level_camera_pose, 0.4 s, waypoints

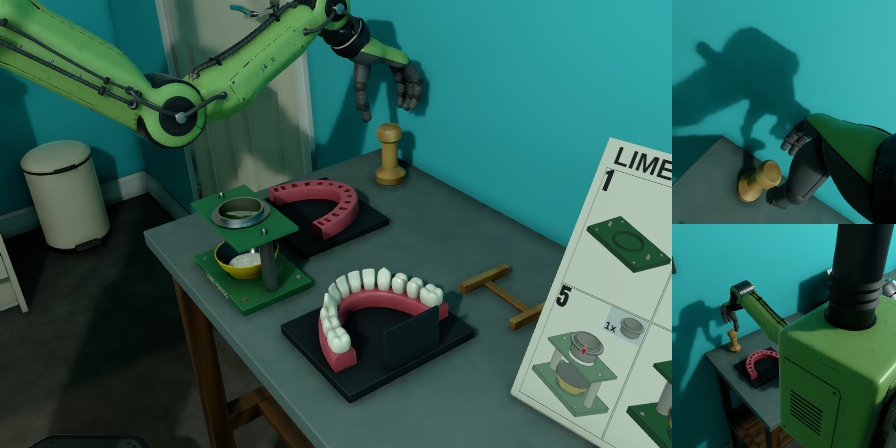R 52 450 1135, 6 100 -2, 84 -4 54, 59, tips 15 10 124, 21 84 125, 4 84 125, -13 84 121. Base. Camera 589, -4 51 86, 100 7 0
R513613534506600498584496554059t500500500i500500500m500500500r500500500 B500500500

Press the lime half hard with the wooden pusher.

R497604527502600499586499551059t500499500i501500500
